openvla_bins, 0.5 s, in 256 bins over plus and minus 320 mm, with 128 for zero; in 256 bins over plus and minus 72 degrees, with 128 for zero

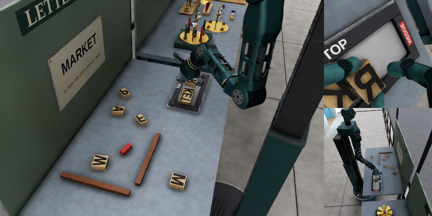R 140 -140 1341, 14 26 95, 96 -28 -7, 45, tips 0 -34 152, 19 11 149, -32 18 152. Base. Camera 1674, 4 -76 -65

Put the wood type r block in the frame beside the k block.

127 136 134 129 127 127 53 128 128 128 128 128 128 128 128 128 128 128 128
